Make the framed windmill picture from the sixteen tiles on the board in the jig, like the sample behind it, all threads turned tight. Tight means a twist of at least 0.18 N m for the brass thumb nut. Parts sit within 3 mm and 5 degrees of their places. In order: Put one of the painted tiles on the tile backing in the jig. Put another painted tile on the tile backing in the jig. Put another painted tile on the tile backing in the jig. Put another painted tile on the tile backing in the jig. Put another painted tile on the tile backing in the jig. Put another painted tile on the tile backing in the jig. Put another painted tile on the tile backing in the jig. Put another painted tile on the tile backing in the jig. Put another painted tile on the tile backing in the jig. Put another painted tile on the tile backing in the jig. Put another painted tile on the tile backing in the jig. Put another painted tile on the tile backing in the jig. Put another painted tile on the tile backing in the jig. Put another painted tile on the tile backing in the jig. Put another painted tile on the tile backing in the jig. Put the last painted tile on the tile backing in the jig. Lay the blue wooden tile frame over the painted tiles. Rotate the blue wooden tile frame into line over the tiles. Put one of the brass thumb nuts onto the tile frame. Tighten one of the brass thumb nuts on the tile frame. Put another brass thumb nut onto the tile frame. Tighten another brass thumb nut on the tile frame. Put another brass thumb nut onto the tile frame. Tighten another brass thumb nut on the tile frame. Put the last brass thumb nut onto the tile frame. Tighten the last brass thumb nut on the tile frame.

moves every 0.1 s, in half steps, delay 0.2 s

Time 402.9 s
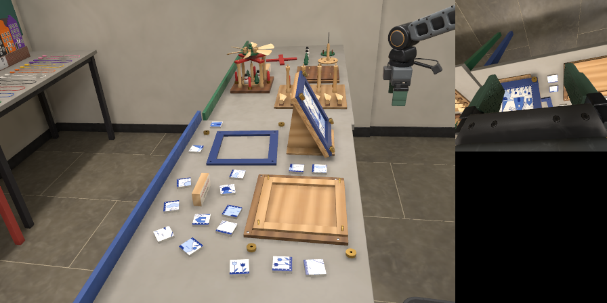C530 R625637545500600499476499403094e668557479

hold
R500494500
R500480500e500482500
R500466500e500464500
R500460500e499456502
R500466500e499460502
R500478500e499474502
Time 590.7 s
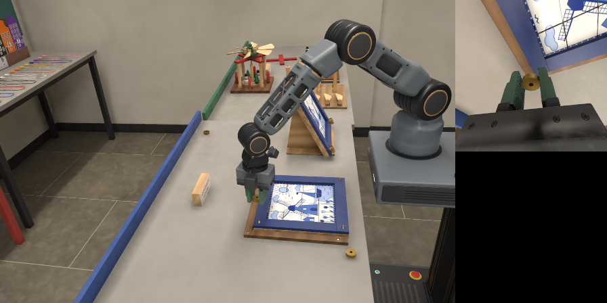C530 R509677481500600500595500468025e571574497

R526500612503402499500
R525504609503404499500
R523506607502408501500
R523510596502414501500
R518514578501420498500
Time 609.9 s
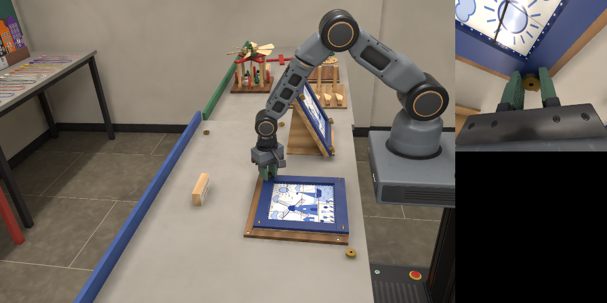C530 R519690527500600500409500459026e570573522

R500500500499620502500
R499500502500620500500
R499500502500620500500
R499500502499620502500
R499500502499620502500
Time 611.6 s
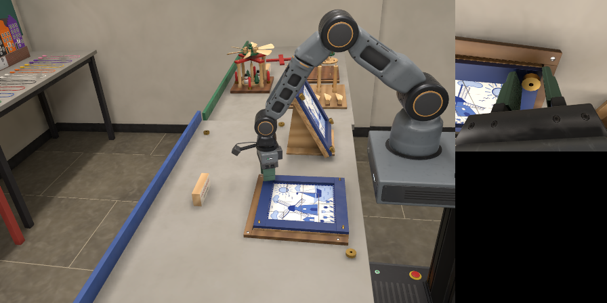C530 R519690527500600500489500599035e570573522

R500500500500406500500
R500500500500384500500
R500500500500380500500
R501500498501380498500
R503498499501380498500
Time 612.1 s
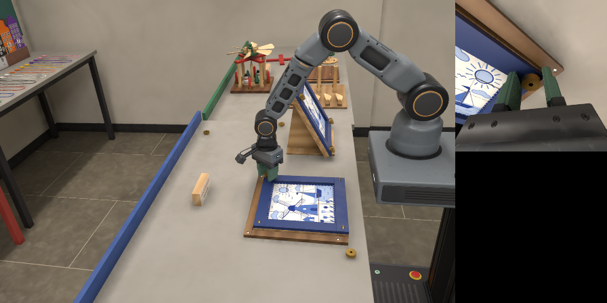C530 R519690527500600500428500569035e570573522

R502500501500380500500
R501500503500382500500
R500500500500382500500
R500500500500380500500
R500500500500380500500
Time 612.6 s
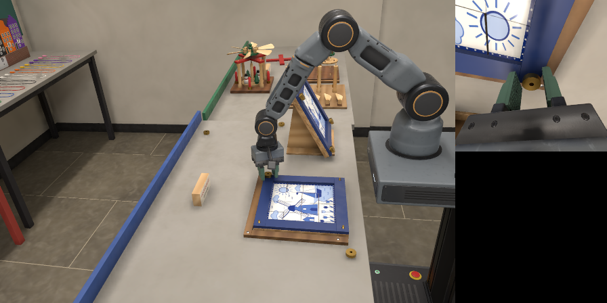C530 R519690527500600500406500466035e570573522

R500500500500380500500
R500500500501380498500
R501500503503380499500
R499500502500380500500
R500498500500380500500
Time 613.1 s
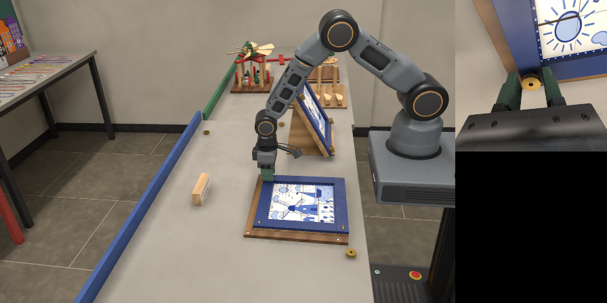C530 R519690527501600500489500401035e570573522

R500500500500380500500
R500500500500380500500
R499500502500380500500
R499500502502380501500
R500500500502380501500
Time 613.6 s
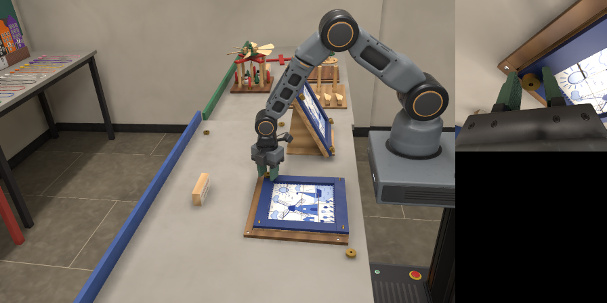C530 R519690527500600500584500446035e570573522

R498500499501380498500
R498500499501380498500
R500500500500382500500
R500500500500380500500
R500500500500388500500
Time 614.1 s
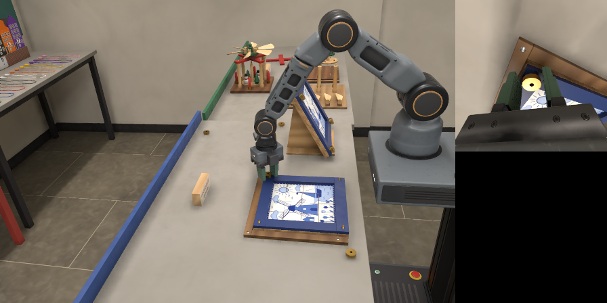C530 R519690527500600500585500552035e570573522

R500500500500430500500
R500500500500474500500
hold
R500500500
R500500500500500500489
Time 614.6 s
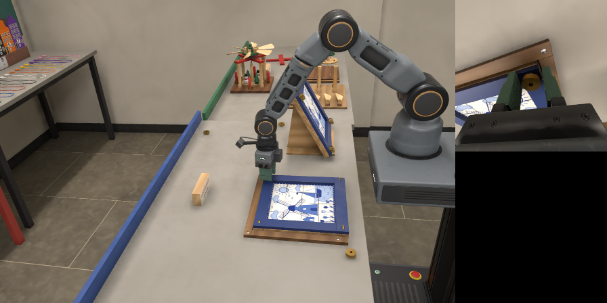C530 R519690527500600500536500593035e570573522

hold
hold
hold
R500500500500508500500
R500500500500550500500
R502500501500594500500
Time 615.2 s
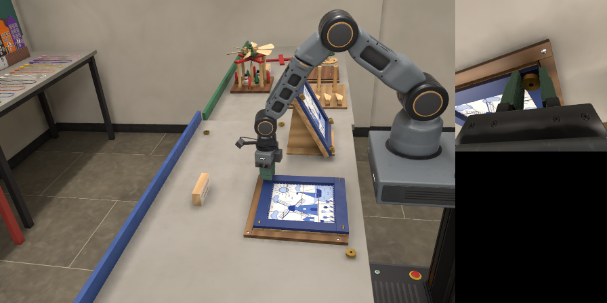C530 R519690527500600500537500593026e570573522

R502500501500616500500
R502500501500620500500
R500500500500622500500
R500500500500620500500
R500500500499620502500
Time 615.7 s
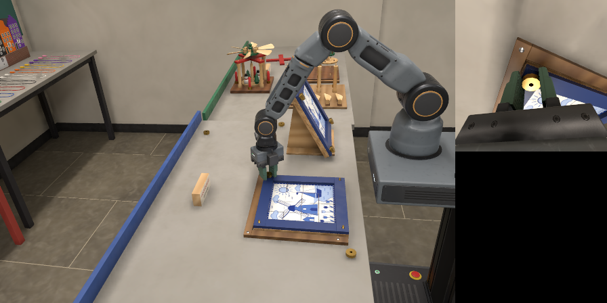C530 R519690528500600500596500528026e570573522

R500500500499620502500
R500500500500620500500
R500500500500620500500
R501500498499620502500
R501500498499620502500
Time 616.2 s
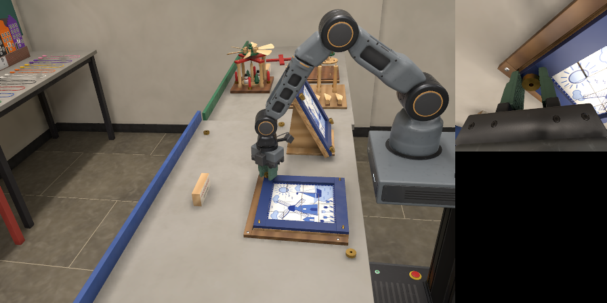C530 R520690527500600500568500426026e570573522

R500500500500620500500
R498500499500620500500
R498500499499620502500
R498500499499620502500
R498500499499620502500
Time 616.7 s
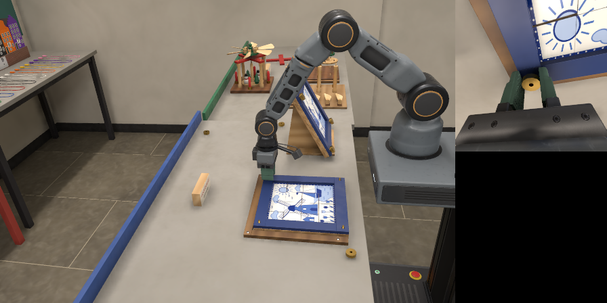C530 R520690527500600500464501407026e570573522

R498500499499620502500
R498500499497620501500
R498500499497620501500
R499500502500620500500
R499500502500620500500
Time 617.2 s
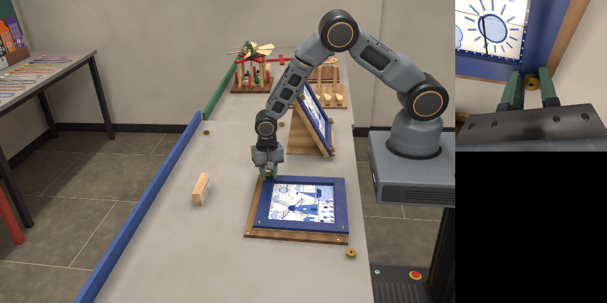C530 R519690527500600500400500491026e570573522

R499500502499620502500
R499500502499620502500
R499500502500620500500
R500500500500610500500
R500500500500570500500
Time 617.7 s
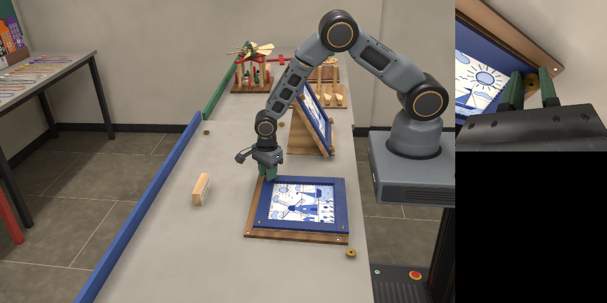C530 R519690527500600500448500586026e570573522

R500500500500526500500
hold
hold
R500500500500500500509
hold
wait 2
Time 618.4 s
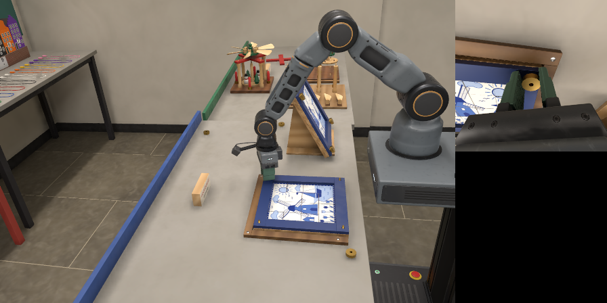C530 R519690527500600500489500599026e569573522

hold
hold
R500500500500492500500
R500500500500452500500
R500500500500408500500
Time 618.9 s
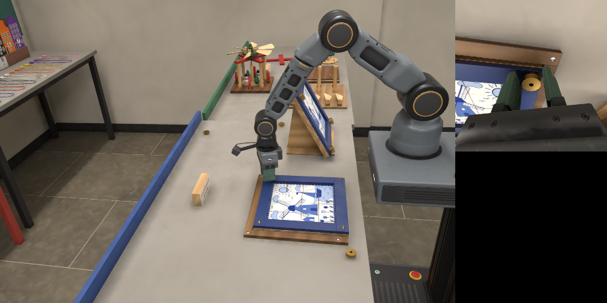C530 R519691527500600500488500599035e569573522

R500500500500388500500
R500498500500384500500
R502498501500384500500
R503500499500382500500
R501500498500382500500
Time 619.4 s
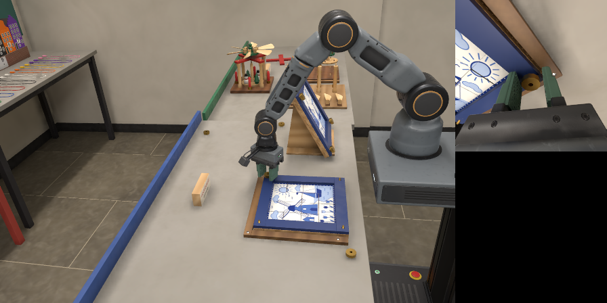C530 R519690527500600500416500554035e570573522

R500500500503384499500
R500500500503384499500
R500500500500382500500
R501500503500384500500
R501500503501384498500
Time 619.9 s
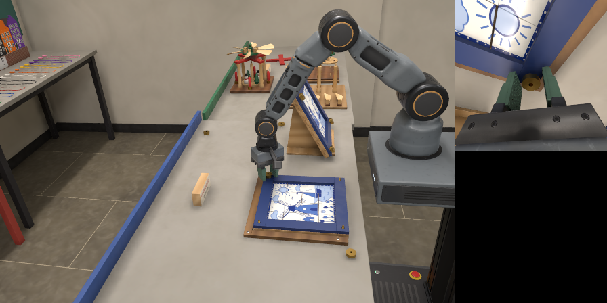C530 R519690527500600500413500450035e570573522

R500500500501384498500
R500500500500382500500
R500500500500382500500
R499500502500384500500
R499500502501384498500
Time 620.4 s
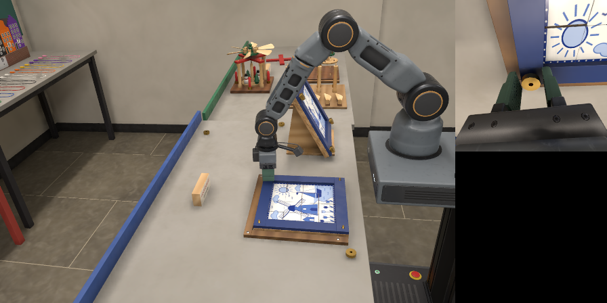C530 R520690527500600500504500400035e570573522

R500500500501392498500
R500500500500432500500
R500500500500474500500
hold
hold
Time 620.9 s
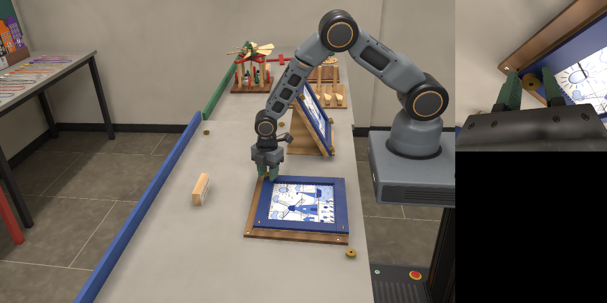C530 R519690527500600500577500437035e570573522

R500500500500502500465
hold
hold
hold
hold
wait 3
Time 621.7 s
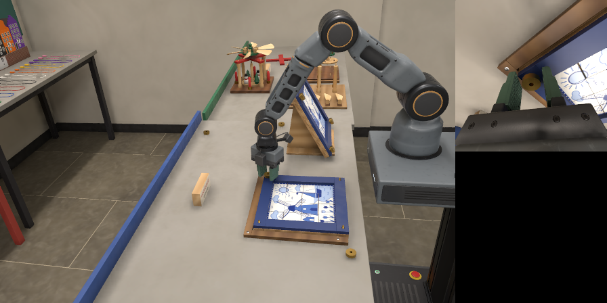C530 R519690527501600500577500437035e570573522

hold
hold
R500500500500506500500
R500500500499542502500
R500500500499582502500
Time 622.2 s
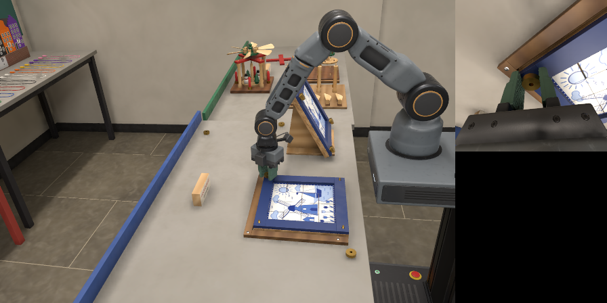C530 R519690527501600500577500436026e570573522

R500500500500602500500
R500500500500604500500
R500500500500606500500
R500500500500604500500
R500500500500606500500
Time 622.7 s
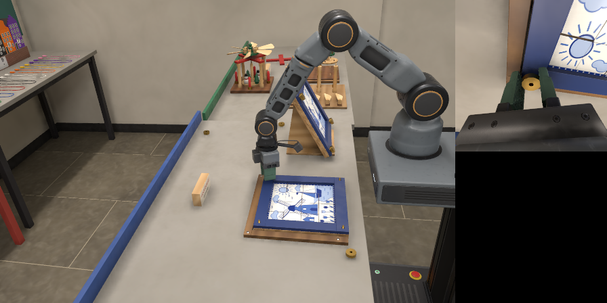C530 R520690527500600500509500400026e570573522

R500500500500606500500
R500500500500604500500
R500500500500604500500
R500500500499604502500
R498500499499606502500
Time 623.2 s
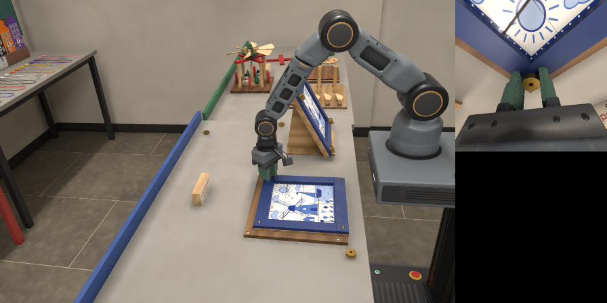C530 R519691527501600500423500437026e570573522

R500500500500606500500
R500500500500604500500
R500500500500606500500
R500500500499600502500
R500500500499566502500
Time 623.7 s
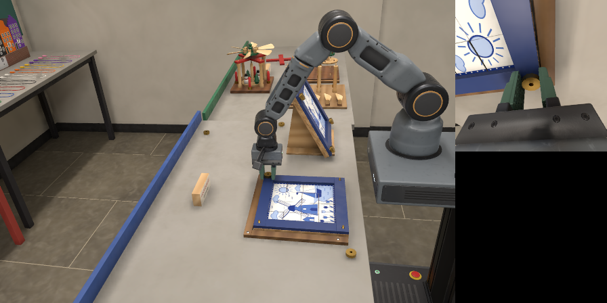C530 R519691527501600500404501528025e569573522

hold
hold
hold
R500500500500544500500
R499500502500588500500
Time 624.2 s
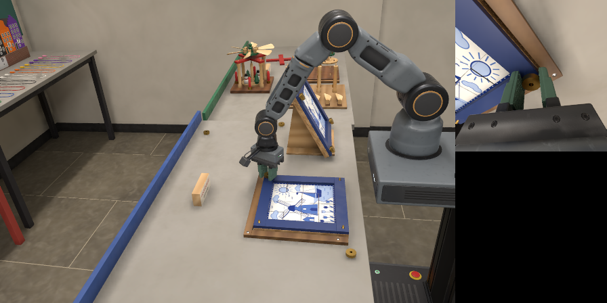C530 R519691527500600500421500562026e570573522

R499500502500606500500
R500500500500600500500
R500500500500564500500
hold
hold
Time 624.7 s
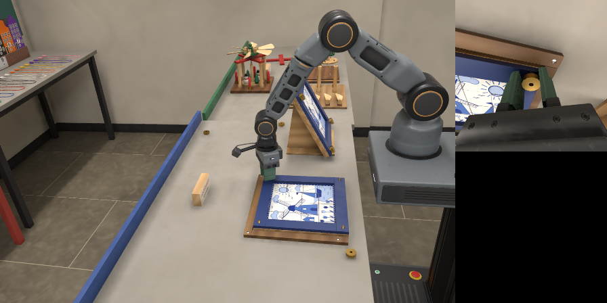C530 R519691527500600500484500599026e569573522

R500500500500502500500
R500500500500502500513
hold
hold
hold
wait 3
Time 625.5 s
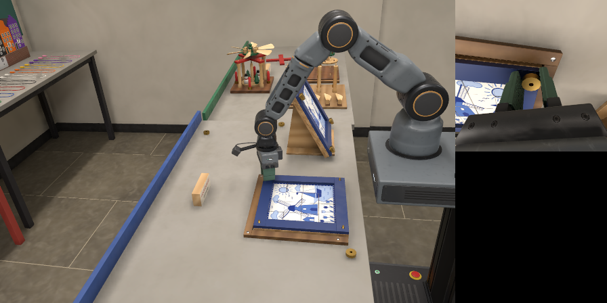C530 R519691527500600500488500599032e569573522

hold
R500472500
R501444504500502500500
R504428527500506500500
R508432547500512500500
R508454551500512500500
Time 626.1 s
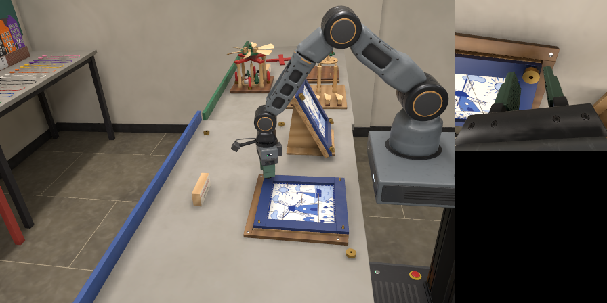C530 R519685527500600500489500599038e573570522

R507478542500512500500
R503494524
hold
hold
hold
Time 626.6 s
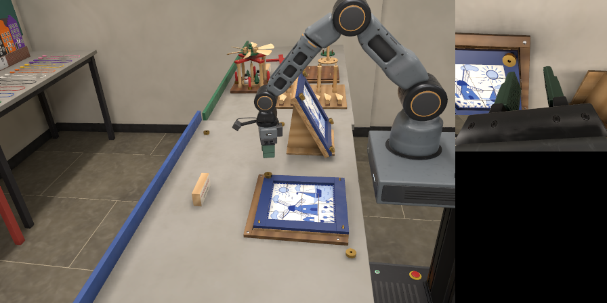C530 R521674538500600500498500600038e579564526

R500500500 B504500502
B517500507
B533500514
B543501520
B544501521
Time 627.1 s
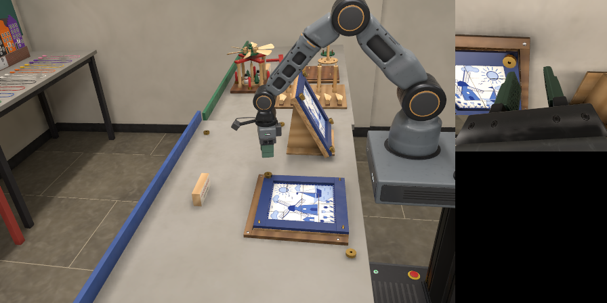C530 R519674538499600500498500600038e576564526

B537501517
B523500509
B511500502
B514500496
B529500492
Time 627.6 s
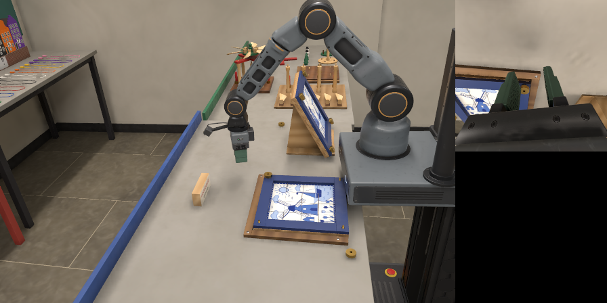C530 R497675534500600500492500600038e556564526

B544500488
B553500487
B556499487
B555499487
B548500490
